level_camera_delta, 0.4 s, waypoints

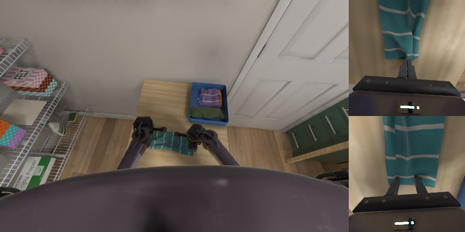R 98 814 249, 0 100 0, 10 0 100, 40. L -137 772 274, 0 100 -1, -10 0 -100, 2. Base. Camera 1589, 0 87 49, 100 0 0

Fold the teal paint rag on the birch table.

R500500500501500500501 L496504482501500500498 B500500500
